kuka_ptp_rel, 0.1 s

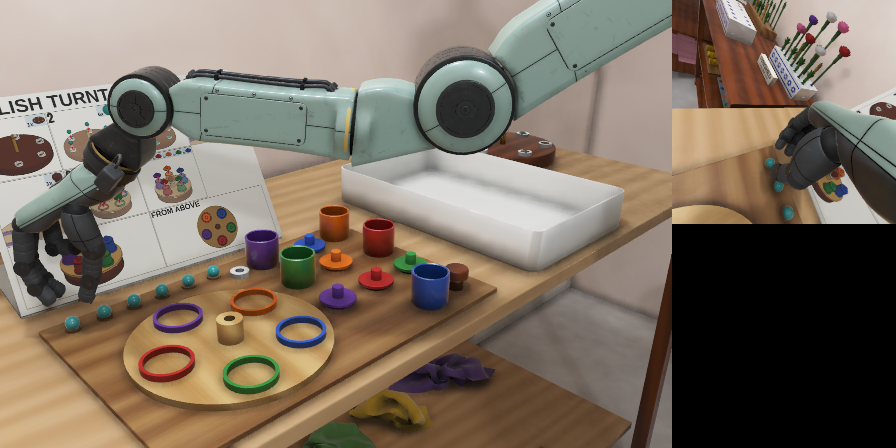R joints -35 49 46 0 -58 0, 723 469 866, 0 0 -100, 82 57 0, 24, tips 20 34 149, 31 78 150, 8 77 150, -14 48 80. Torso joints 628. Base. Camera 8 791 1245, 60 -70 -38, -76 -65 -1

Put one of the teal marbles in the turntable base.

PTP_REL {A1 -0.02, A2 0.03, A3 0.61, A4 -0.01, A5 -0.64, A6 0.02}
GRIP(24.2)
SET_torso({t1 -3.6})
